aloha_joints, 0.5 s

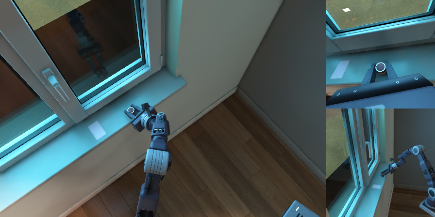R joints 17 39 9 94 74 38 -114, 645 56 24, 57 56 -60, 70 -72 0, 30. Camera 151 -76 1198, 39 -1 -92, -2 -100 0
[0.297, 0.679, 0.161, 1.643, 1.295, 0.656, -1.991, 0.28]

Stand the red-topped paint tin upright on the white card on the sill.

[0.226, 0.597, 0.151, 1.673, 1.239, 0.694, -1.921, 0.00]
